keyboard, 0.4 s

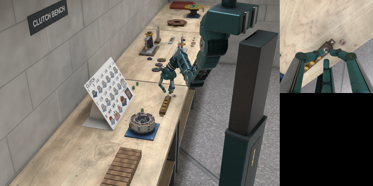R 163 984 1864, 0 100 0, 100 0 -1, 23, tips 0 -20 152, 17 10 152, -17 10 152. Base. Camera 1905, -1 47 88, 100 2 0

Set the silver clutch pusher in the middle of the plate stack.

> d1 f8 s1 x7 thumb 0 4 0 index -4 -2 0 middle 4 -2 0
